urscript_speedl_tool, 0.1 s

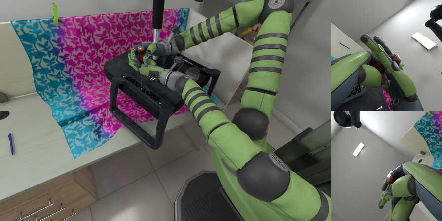R -56 335 517, -21 3 -98, -98 0 21, 25, tips 15 21 147, 23 61 144, 6 61 144. L -67 370 630, -38 0 92, 92 0 38, 25, tips 15 -21 147, 23 -61 144, 6 -61 144. Camera 785, 8 76 65, 99 -11 0

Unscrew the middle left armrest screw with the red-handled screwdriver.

speedl(in_tool([-0.001, 0.023, 0.001, -0.41, 0.07, 0.02]), a=5) # right
rq_move(201) # right
set_thumb([0.000, 0.000, 0.000]) # right
set_index([0.000, 0.000, 0.000]) # right
set_middle([0.000, 0.000, 0.000]) # right
speedl(in_tool([0.000, 0.026, -0.015, -0.55, 0.01, 0.03]), a=5) # left
rq_move(200) # left
set_thumb([0.000, 0.000, 0.000]) # left
set_index([0.000, 0.000, 0.000]) # left
set_middle([0.000, 0.000, 0.000]) # left
